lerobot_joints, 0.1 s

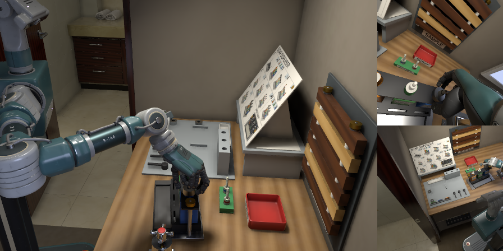R joints 113 78 -109 108 65 -71 59, 532 -389 147, -1 0 -100, 91 -42 -1, 41, tips 15 18 124, 24 74 125, 6 75 125, -10 40 66, -22 39 60. Torso joints 654. Base. Camera 375 -1134 750, 18 86 -47, 98 -19 2
{"j1.pos": 113.3, "j2.pos": 78.4, "j3.pos": -109.4, "j4.pos": 108.5, "j5.pos": 64.6, "j6.pos": -71.5, "j7.pos": 59.1, "grip.pos": 43, "thumb_x.pos": 14.6, "thumb_y.pos": 18.3, "thumb_z.pos": 124.2, "index_x.pos": 23.8, "index_y.pos": 74.3, "index_z.pos": 124.9, "middle_x.pos": 6.1, "middle_y.pos": 75.0, "middle_z.pos": 125.0, "ring_x.pos": -9.5, "ring_y.pos": 40.0, "ring_z.pos": 65.5, "little_x.pos": -21.5, "little_y.pos": 39.1, "little_z.pos": 59.5, "t1.pos": 654.2, "forward.pos": 0.0, "left.pos": 0.0, "turn_left.pos": 0.0}

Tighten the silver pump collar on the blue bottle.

{"j1.pos": 111.7, "j2.pos": 82.0, "j3.pos": -107.2, "j4.pos": 104.3, "j5.pos": 77.9, "j6.pos": -59.8, "j7.pos": 27.1, "grip.pos": 43, "thumb_x.pos": 14.8, "thumb_y.pos": 18.1, "thumb_z.pos": 124.2, "index_x.pos": 23.8, "index_y.pos": 74.4, "index_z.pos": 124.9, "middle_x.pos": 6.0, "middle_y.pos": 74.9, "middle_z.pos": 125.1, "ring_x.pos": -9.6, "ring_y.pos": 39.7, "ring_z.pos": 65.0, "little_x.pos": -21.4, "little_y.pos": 39.1, "little_z.pos": 59.7, "t1.pos": 654.3, "forward.pos": 0.0, "left.pos": 0.0, "turn_left.pos": 0.0}
